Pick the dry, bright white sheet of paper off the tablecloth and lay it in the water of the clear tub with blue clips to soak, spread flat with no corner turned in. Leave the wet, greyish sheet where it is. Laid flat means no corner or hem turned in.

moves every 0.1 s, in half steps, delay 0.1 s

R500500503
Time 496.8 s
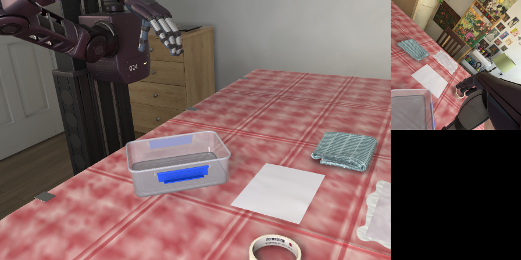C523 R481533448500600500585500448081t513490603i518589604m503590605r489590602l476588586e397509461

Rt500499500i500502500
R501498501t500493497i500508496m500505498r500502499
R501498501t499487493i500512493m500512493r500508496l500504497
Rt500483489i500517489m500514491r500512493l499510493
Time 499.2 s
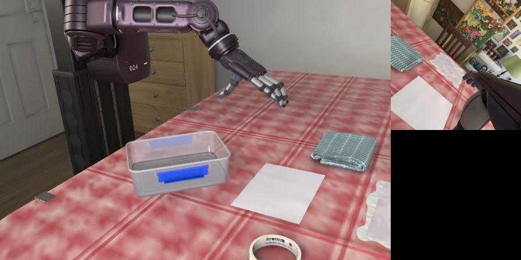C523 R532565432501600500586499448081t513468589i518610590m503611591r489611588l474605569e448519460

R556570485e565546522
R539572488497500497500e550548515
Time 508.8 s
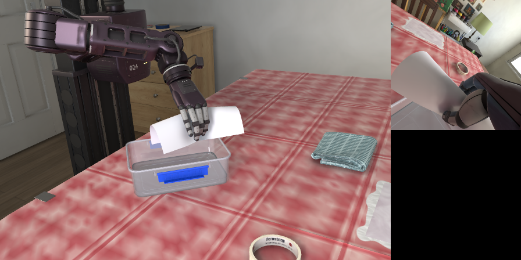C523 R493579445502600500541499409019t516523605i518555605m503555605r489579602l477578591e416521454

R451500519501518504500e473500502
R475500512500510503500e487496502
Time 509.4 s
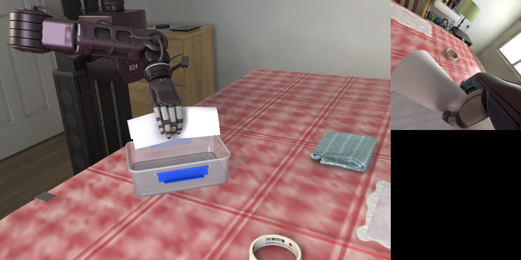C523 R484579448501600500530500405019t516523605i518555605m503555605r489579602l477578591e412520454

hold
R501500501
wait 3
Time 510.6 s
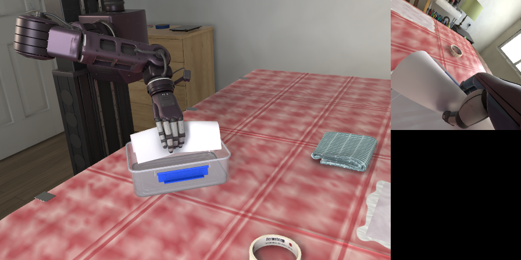C523 R485591448500600500530500405019t516523605i518555605m503555605r489579602l477578591e416525453

R501556501
R500546503
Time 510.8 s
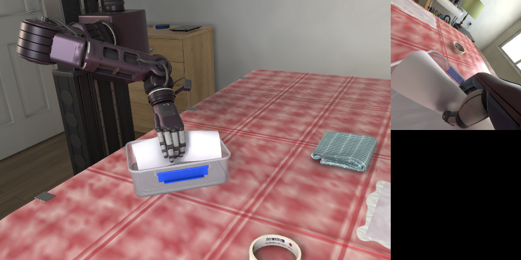C523 R485597448500600500530500405019t516523605i518555605m503555605r489579602l477578591e418527453

R500534503
R500518503
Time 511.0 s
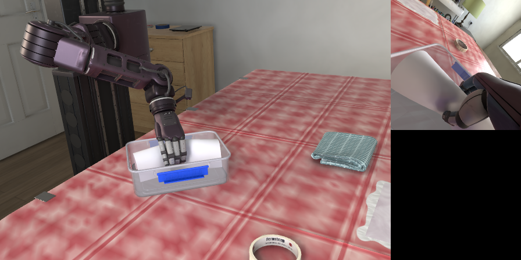C523 R485601448500600500530500405019t516523605i518555605m503555605r489579602l477578591e419528452

hold
hold
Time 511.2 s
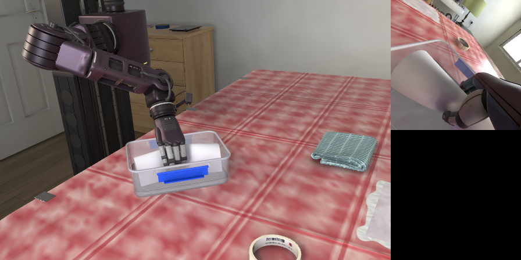C523 R485603448500600500530500405019t516523605i518555605m503555605r489579602l477578591e420529452

hold
Rt497487499i500513500m500513500r500490500l500492501
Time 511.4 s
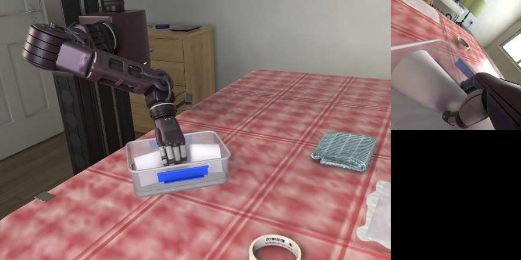C523 R485603448500600500530500405019t516523605i518555605m503555605r489579602l477578591e419529452

Rt497476499i500524500m500525500r500501500l499503499
Rt497477499i500523500r500505500l499506498
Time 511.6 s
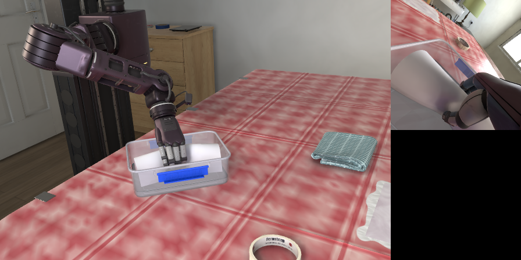C523 R485603448500600500530500405032t514517605i518562605m503562606r489574602l478573592e419529452

Rl500507498
Rt500494500l500504498
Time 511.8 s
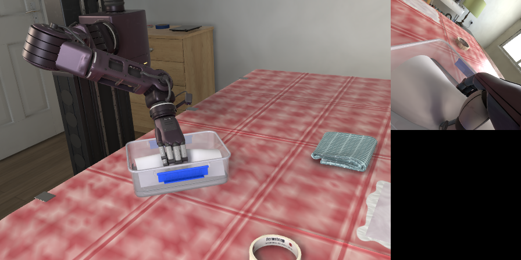C523 R485603448500600500530500405064t513501604i518578605m503578606r489579602l477579590e419529452

Rm500502500
hold
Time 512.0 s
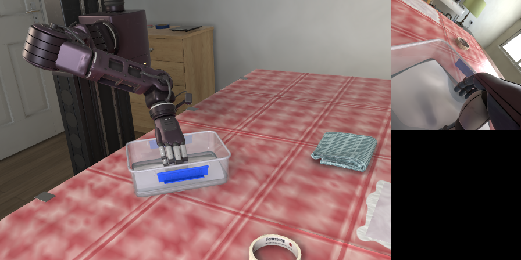C523 R485603448500600500530500405069t512499604i518580605m503580605r489581602l477580590e419529452

Rl500500501
hold
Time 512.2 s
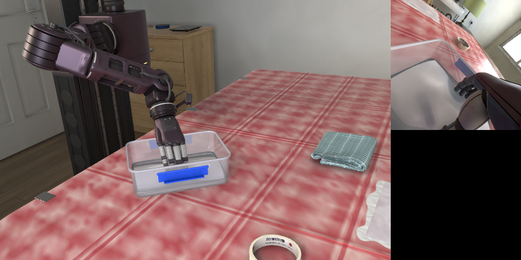C523 R485603448500600500530500405070t513498605i518580605m503581605r489581602l477581589e419529452

Rl500500501
hold
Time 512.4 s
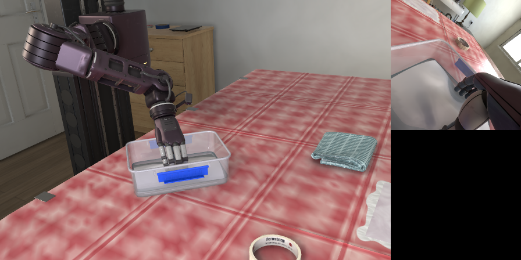C523 R485603448500600500530500405070t513498605i518580605m503581605r489581602l477580590e419529452

hold
Rt500512500i499487500m500488500r500488500l500490502
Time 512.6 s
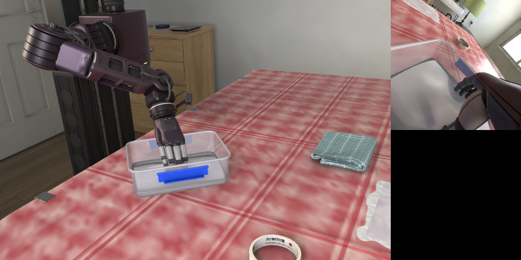C523 R485603448500600500530500405070t513498605i518580605m503581605r489581602l477581589e419529452

Rl500488503
Rt500511500i500488500m500488500r500488500l500489502
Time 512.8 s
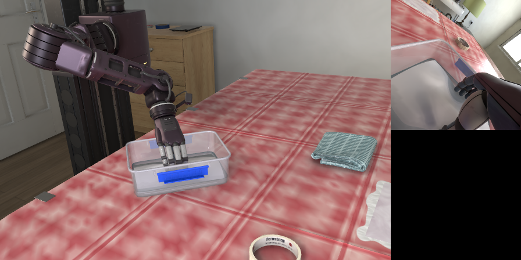C523 R485603448500600500530500405058t513503605i518574606m503575606r489575602l477575591e419529452

Rt500509500r500495500l500493500
Rt500503500i500496500m500495500r500495500l500496500
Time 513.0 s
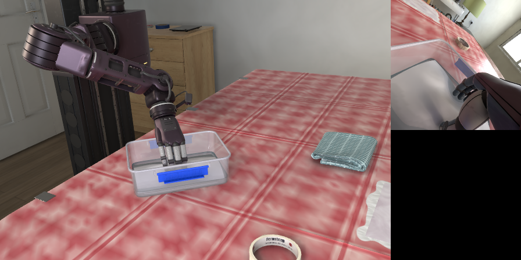C523 R485603448500600500530500405046t513510605i518567605m503568606r489569602l477569592e419529452

Rt500503500i500497500r500496500
Rr500493500l500496500
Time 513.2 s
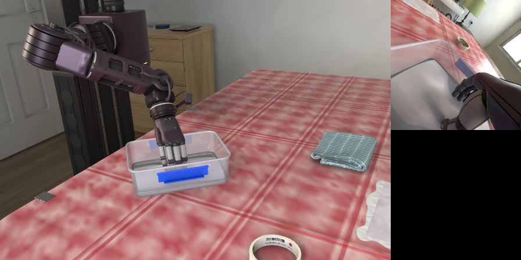C523 R485603448500600500530500405040t513513605i518565605m503565606r489566602l477566592e419529452

Rt501513498i500493499m500496499r500494500l500495500
R501500501t500504499i500497499m500498499r500495500l500495500
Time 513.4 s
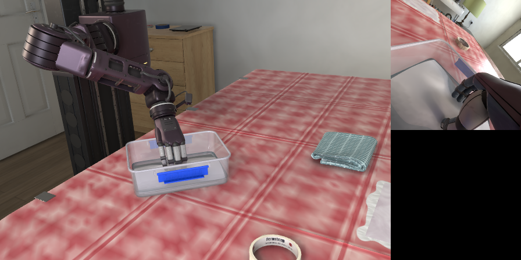C523 R485603448500600500530500405038t513514605i518564605m503564606r489562602l477564592e419529452

R500504503500502500500t500499500i500501500m501500500r500503500l500503500
R500508503m500501501
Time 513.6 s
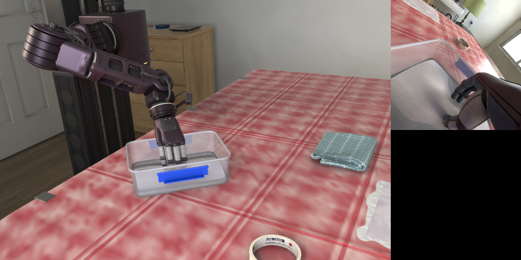C523 R485603448500600500530500405030t513519604i518560605m503562605r489560602l477561592e420529452

R497510503500504500500
R497510503500504500500
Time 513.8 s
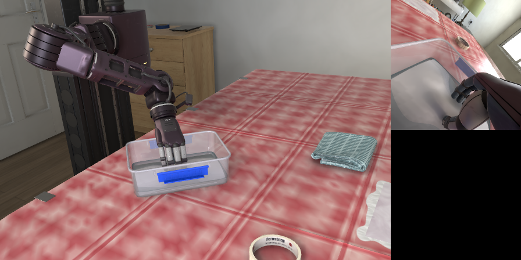C523 R485604449500600500529500404035t513515604i518563605m504563606r489563602l477565592e420529452

R499510504500504500500
R500510503500504500500
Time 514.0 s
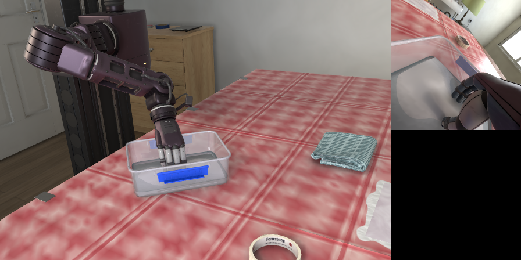C523 R485605449500600500528500404036t513515604i518563605m503563606r489564602l477566592e421530452

R500510503500504500500
Rm500500499
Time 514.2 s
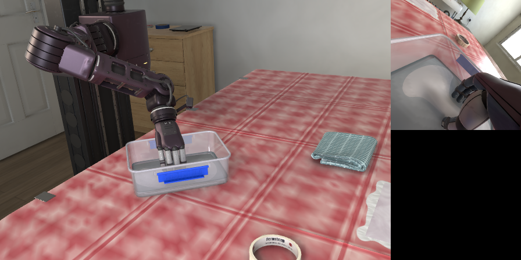C523 R485606449500600500526500404036t513515605i518563605m503564606r489564602l477566592e421530452

R500502503
R500500503
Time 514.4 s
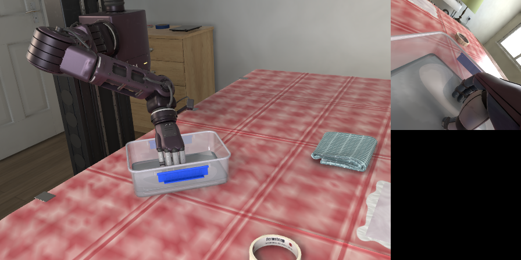C523 R485607449500600500526500403036t513515605i518563605m503563605r489564602l477566592e422530452

hold
hold
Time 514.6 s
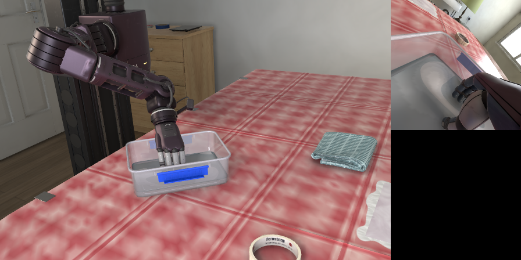C523 R485607449500600500526500403037t513514605i518564605m503563605r489564602l477566592e422531452

R500484503t500488500i500513500m500512500r500512500l500512499
R500464503t500477499i500528498m500524500r500524500l500521495
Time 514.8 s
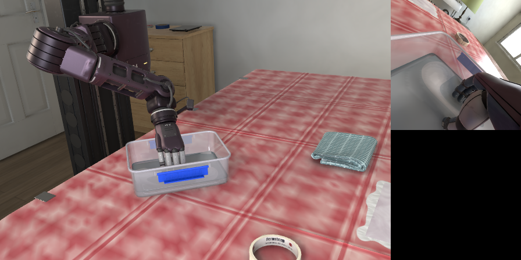C523 R484607449500600500526500403037t513514605i518564605m503564605r489564602l477566592e421530452

R500440503t500477498i500524498m500522500r500519500l500519494e482472504
R499422501i500511499m500515500r500511499e475464506
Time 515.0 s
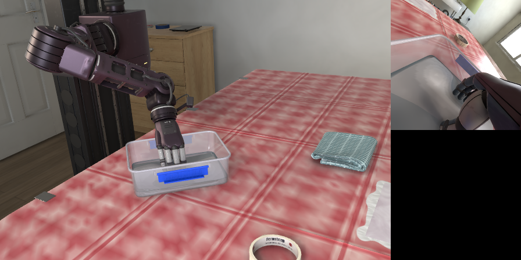C523 R485603449501600500526500403070t513499605i518584605m503580606r489581603l476581589e420528452

R499410501t500494499i500502500r500506499l500504498e473464507
R499404501e475464509
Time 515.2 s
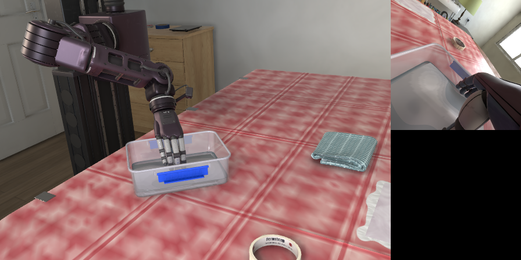C523 R484594449501600500526500403081t513491603i518589604m503588605r489586602l476587586e417524453

R500406503e482454513
R501410501e486446517
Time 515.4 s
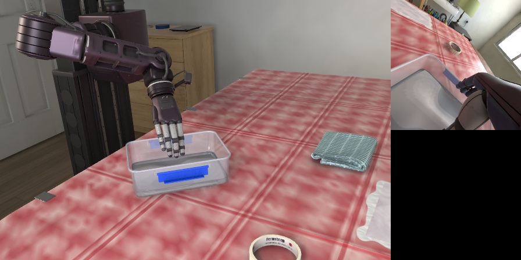C523 R484585449501600500526500403081t513489603i518588605m503589606r489589602l476588586e415520454

R501428501e490452516
R500450503e493466513
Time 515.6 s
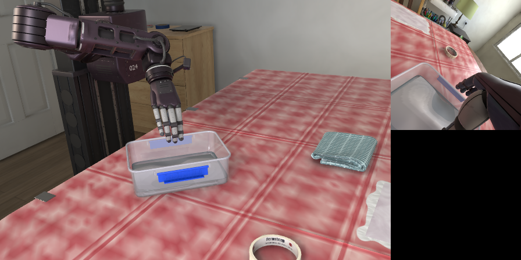C523 R484576449501600500526500403081t513489603i518588605m503589605r489590602l476588586e413515456

R500474503
R500490500
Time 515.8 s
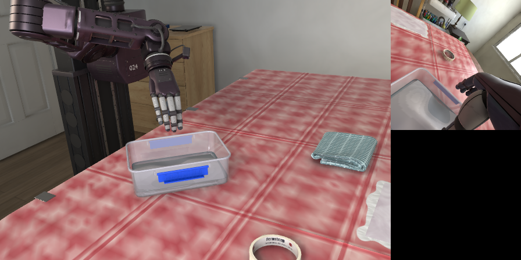C523 R484572449501600500526500403081t513490603i518588605m503589605r489590602l476588586e413512457

hold
hold
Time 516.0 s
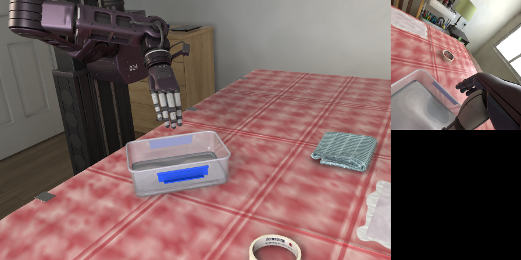C523 R484571449500600500526500403081t513490603i518588605m503589605r489590602l476588586e413512457

hold
hold
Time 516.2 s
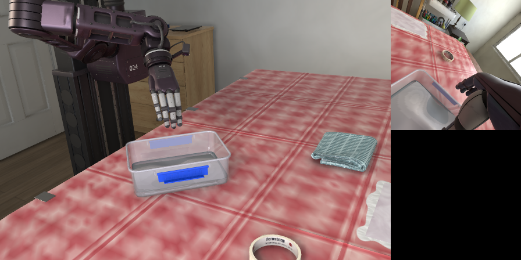C523 R484572449500600500526500403081t513490603i518588605m503589605r489590602l476588586e413512457

hold
hold
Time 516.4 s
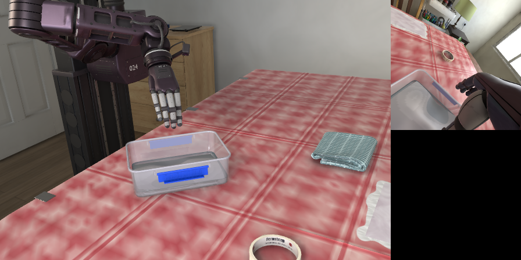C523 R484572449500600500526500403081t513490603i518588605m503589605r489590602l476588586e413512457

hold
hold
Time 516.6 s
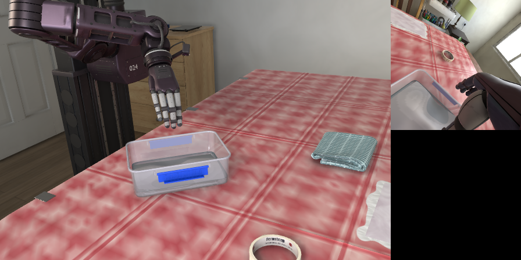C523 R484572449500600500526500403081t513490603i518588605m503589605r489590602l476588586e413512457

hold
hold
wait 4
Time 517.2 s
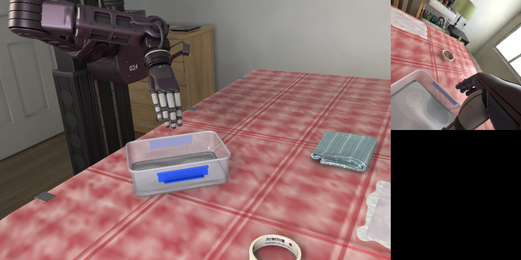C523 R484572449500600500526500403081t513490603i518588605m503589605r489590602l476588586e413512457

hold
hold
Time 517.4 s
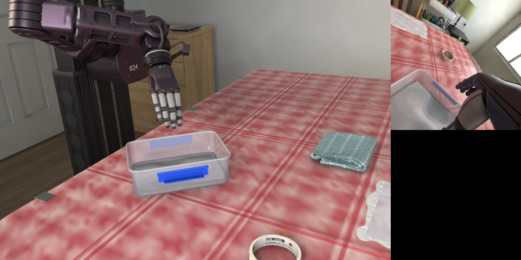C523 R484572449500600500526500403081t513490603i518588605m503589605r489590602l476588586e413512457

hold
hold
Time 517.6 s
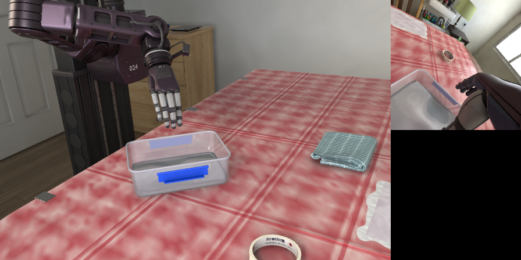C523 R484572449500600500526500403081t513490603i518588605m503589605r489590602l476588586e413512457

done
